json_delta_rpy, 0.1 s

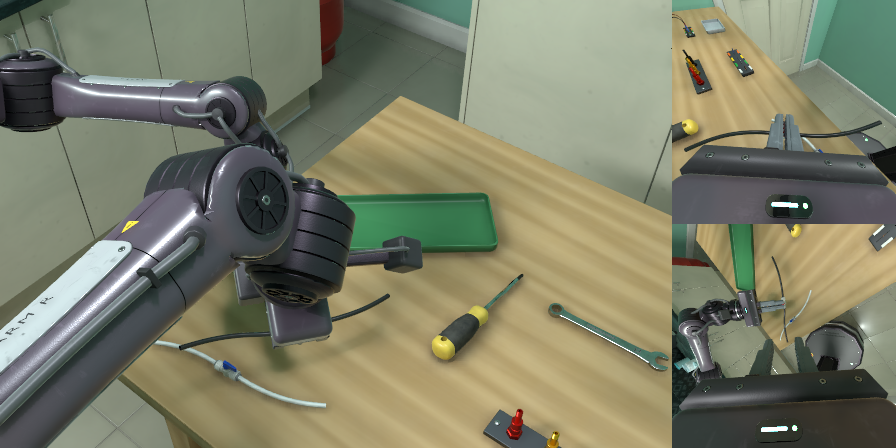R 554 -69 317, -1 51 -86, -3 -86 -51, 30. L 575 63 114, 1 -84 -54, -100 0 -2, 3. Camera 496 -546 885, 16 69 -71, 97 -24 -2

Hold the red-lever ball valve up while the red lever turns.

{"right": {"position": {"x": 6.4, "y": 2.0, "z": -5.3}, "rotation": {"roll": 4.0, "pitch": 0.3, "yaw": 0.1}}, "left": {"position": {"x": 6.9, "y": -2.7, "z": 9.2}, "rotation": {"roll": -4.1, "pitch": -0.4, "yaw": 0.9}, "grip": 0.00}}
